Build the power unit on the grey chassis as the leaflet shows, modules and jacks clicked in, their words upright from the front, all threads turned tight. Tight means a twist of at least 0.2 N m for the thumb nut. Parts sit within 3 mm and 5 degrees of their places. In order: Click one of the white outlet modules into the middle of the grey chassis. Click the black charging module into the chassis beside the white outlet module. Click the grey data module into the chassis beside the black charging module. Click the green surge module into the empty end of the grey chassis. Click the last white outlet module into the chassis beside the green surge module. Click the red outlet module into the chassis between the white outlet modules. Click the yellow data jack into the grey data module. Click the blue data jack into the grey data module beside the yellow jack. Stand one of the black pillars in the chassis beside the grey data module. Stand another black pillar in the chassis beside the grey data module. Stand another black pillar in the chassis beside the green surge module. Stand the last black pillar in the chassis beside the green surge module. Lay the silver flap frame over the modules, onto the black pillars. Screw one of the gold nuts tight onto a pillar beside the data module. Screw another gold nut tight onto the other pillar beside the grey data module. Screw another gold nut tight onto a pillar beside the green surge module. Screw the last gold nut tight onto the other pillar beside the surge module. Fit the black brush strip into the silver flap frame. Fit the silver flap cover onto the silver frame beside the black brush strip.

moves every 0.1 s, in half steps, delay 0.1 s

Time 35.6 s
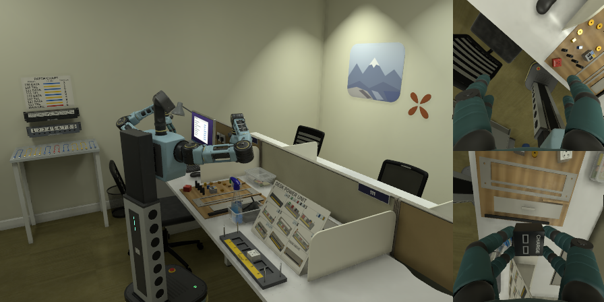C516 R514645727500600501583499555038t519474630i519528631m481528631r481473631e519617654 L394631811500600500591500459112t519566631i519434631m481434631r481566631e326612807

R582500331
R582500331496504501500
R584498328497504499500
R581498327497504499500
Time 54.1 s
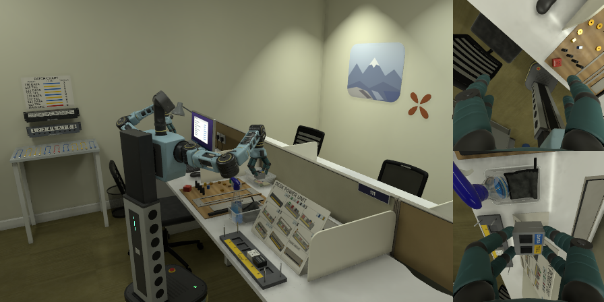C516 R541651671506599489592499538038t518473630i519527631m481527631r481473631e497622619 L394631811500600500591500459112t519566631i519434631m481434631r481566631e326612807

R513546317496498500500e384466433
R505558320e387466445
R499566325497498497500
R493576327
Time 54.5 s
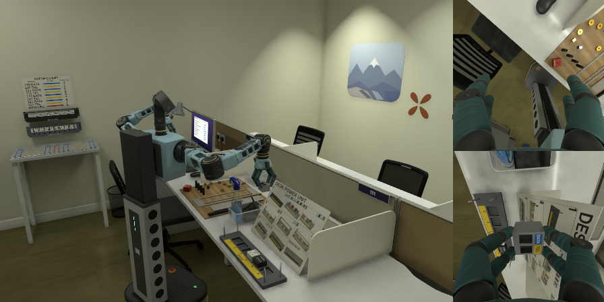C516 R544658644505599488592500539038t518473630i519527631m481527631r481473631e480619608 L394631810500600501591500459112t519566631i519434631m481434631r481566631e326611807

R489580328497498499500
R487584329497498499500
R487584329e448510488
R487584329497498499500e460516492
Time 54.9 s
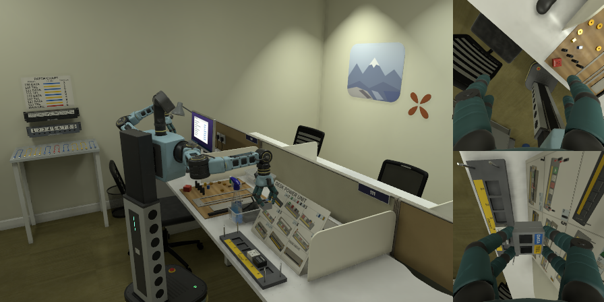C516 R543670618505599488591500540038t518473630i519527631m481527631r481473631e467618604 L394631810500600501591500459112t519566631i519434631m481434631r481566631e326611807

R487584329e474522495
R485586330497498499500e490526497
R486586332497498499500e508530499
R486590338497498499500e526536505
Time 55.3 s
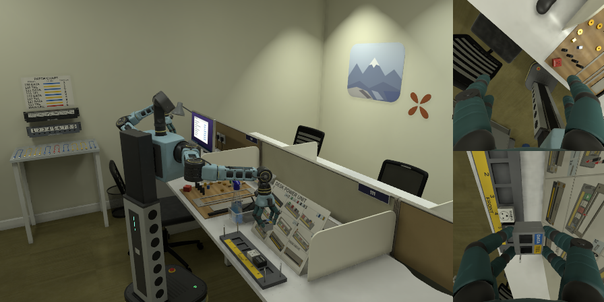C516 R542683592505599489591500541038t518473630i519527631m481527631r481473631e463621603 L394631810500600501591500459112t519566631i519434631m481434631r481566631e326612807

R487592351497498499500e540542508
R488594376e544546513
R491592405496498500500e545554517
R494580440
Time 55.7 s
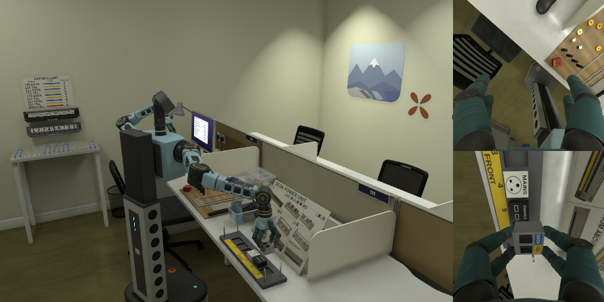C516 R540697569505599489591500542038t518473630i519527631m481527631r481473631e468627604 L394631810500600501591500459112t519566631i519434631m481434631r481566631e326611807

R497566469
R497544486
hold
hold
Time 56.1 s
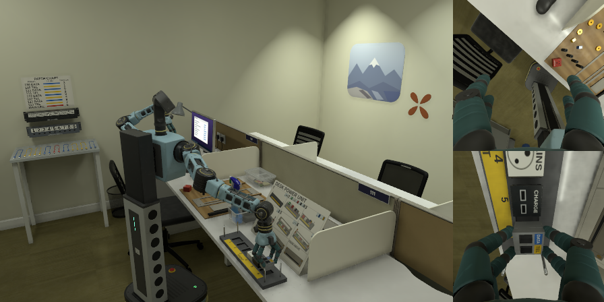C516 R539709562505599488590500543038t518473630i519527631m481527631r481473631e473634606 L394631810500600501591500459112t519566631i519434631m481434631r481566631e326611807

hold
hold
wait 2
R497498503
hold
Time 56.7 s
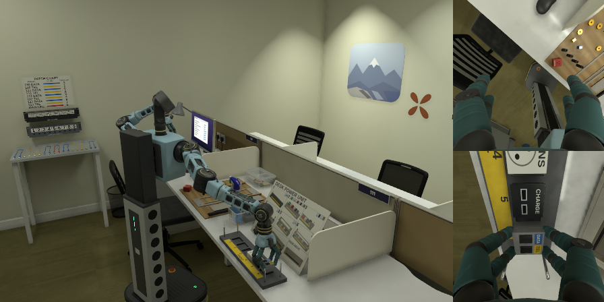C516 R539710561506599488590500543038t518473630i519527631m481527631r481473631e473634606 L394631810500600501591501459112t519566631i519434631m481434631r481566631e326611807

hold
hold
hold
R498502501
R496508501
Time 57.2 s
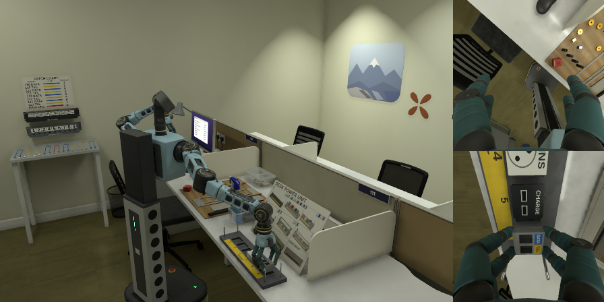C516 R539710562506599488590500543038t518473630i519527631m481527631r481473631e473634606 L394631810500600501591501459112t519566631i519434631m481434631r481566631e326611807

R497510503
R497512503501500497500
R498512501
R498512501
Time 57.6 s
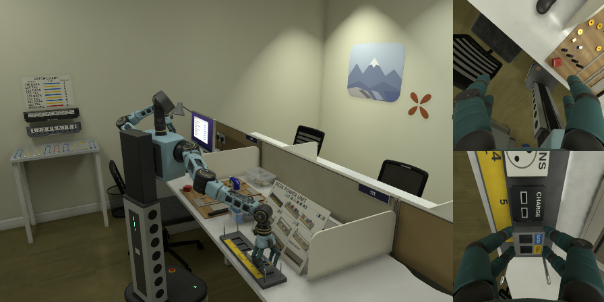C516 R539712562506599488590500543038t518473630i519527631m481527631r481473631e473635606 L394631810500600501591501459112t519566631i519434631m481434631r481566631e326611807

R498512501500500500500
R498512501
R498512501
R498514501
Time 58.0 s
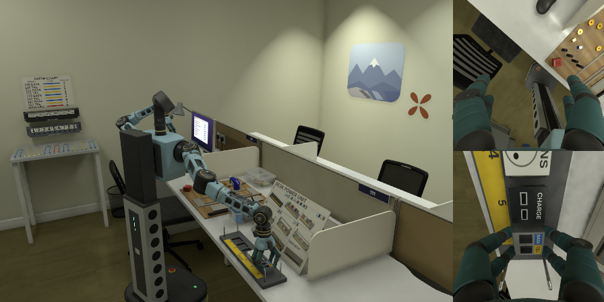C516 R539714562506599488590499543038t518473630i519527631m481527631r481473631e473636606 L394631810500600501591500459112t519566631i519434631m481434631r481566631e326611807

R498516501
R500518500
R499520498
R499522498
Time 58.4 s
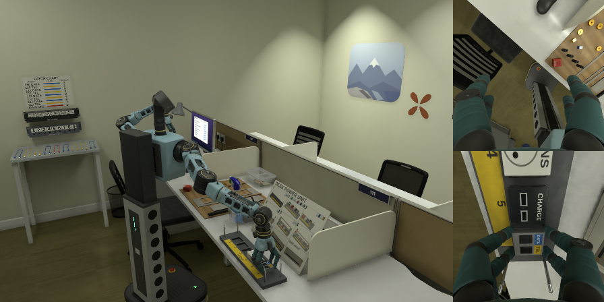C516 R539715562507599488590499543038t518473630i519527631m481527631r481473631e474637607 L393631811500600501591500459112t519566631i519434631m481434631r481566631e326611807

R499522498
R499514498t500527489i500458478m500458478
R498506501
R498496501
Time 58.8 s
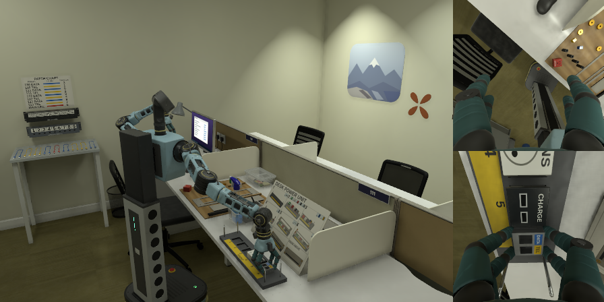C516 R539716562507599487590499543038t518473630i519527631m481527631r481473631e475637607 L393631811500600500591500459112t519566631i519434631m481434631r481566631e326611807

R498494501
R498494501
hold
hold
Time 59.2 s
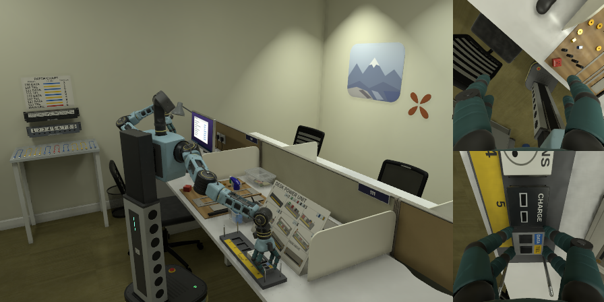C516 R539715562506599488590499543038t518473630i519527631m481527631r481473631e473637607 L394631810500600501591501459112t519566631i519434631m481434631r481566631e326611807

hold
Rt500514496i500477492m500477492r500523492
Rt500501500i500501500m500501500r500501500
Rt500498500i500502500m500502500r500498500
Rt500496500i500504500m500504500r500496500
Rt500494500i500505500m500505500r500493500
Rt500494501i500506500m500505500r500493500
Rt500496501i500504500r500496500
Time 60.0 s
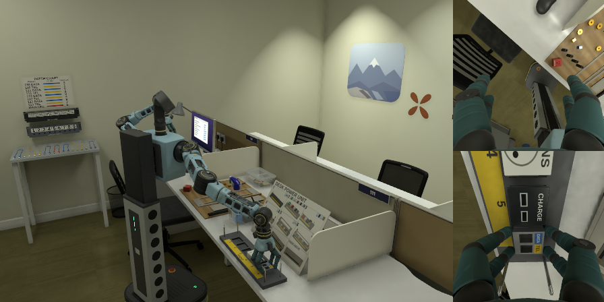C516 R539715562506599488590500543047t518469630i519532631m481532631r481469631e474636607 L394631810500600501591501459112t519566631i519434631m481434631r481566631e326611807

Ri500502500m500502500
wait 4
R498492501
R498480501
R498462501
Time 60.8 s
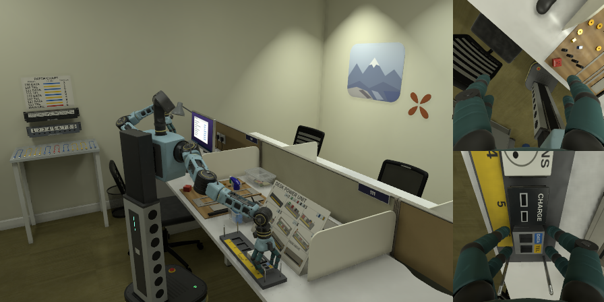C516 R539715562506599488590500543054t518464631i519535631m481535631r481465631e474636607 L394631810500600501591501459112t519566631i519434631m481434631r481566631e326611807

R498446501
R498438501
R498440501
R500452500
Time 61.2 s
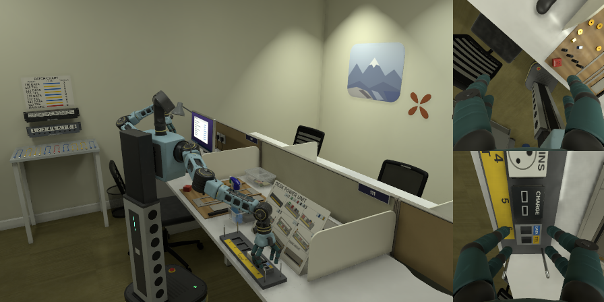C516 R539708562506599488590500543054t518465631i519535631m481535631r481465631e471633605 L394631810500600501591501459112t519566631i519434631m481434631r481566631e326611807

R500470500
hold
hold
hold
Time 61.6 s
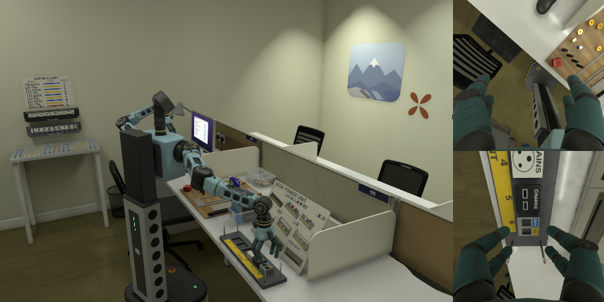C516 R539702562506599488590500543054t518465631i519535631m481535631r481465631e470631605 L394631810500600501591501459112t519566631i519434631m481434631r481566631e326611807

hold
R498478501500496500500t500499500i500501500m500501500r500499500
R498456505500490500500
R494428524500478500500
R491408549500466500500
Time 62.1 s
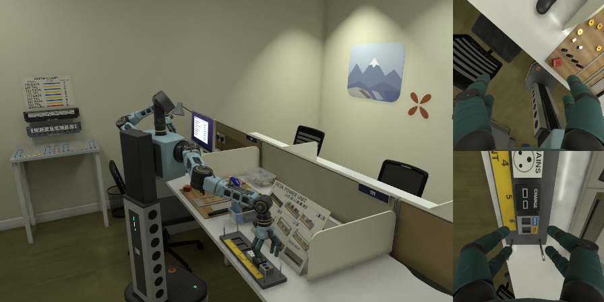C516 R539700562506599488590500544055t518464631i519535631m481536631r481465631e470630604 L394631810500600501591501459112t519566631i519434631m481434631r481566631e326611807

R488398584500452500500
R484394613500444500500
R482398636500440500500
R480402647503438501500
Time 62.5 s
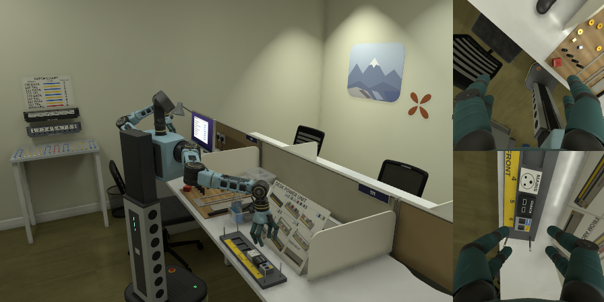C516 R538686572509599489578500562056t518464631i519536631m481536631r481464631e461623602 L394631810500600501591501459112t519566631i519434631m481434631r481566631e326611807

R478406652503436501500
R478408654503436501500e466480500
R477410657503436501500e481486501
R476410655501436502500e496488501
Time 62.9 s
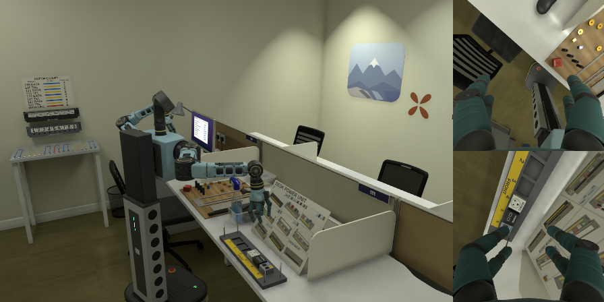C516 R535671595512599492554500584056t518464631i519536631m481536631r481464631e452618602 L394631810500600501591501459112t519566631i519434631m481434631r481566631e326611807

R477412657501436504500e511492500
R478412654503436501500e527488503
R482416657503436501500e542488503
R485422660503436501500e562490506
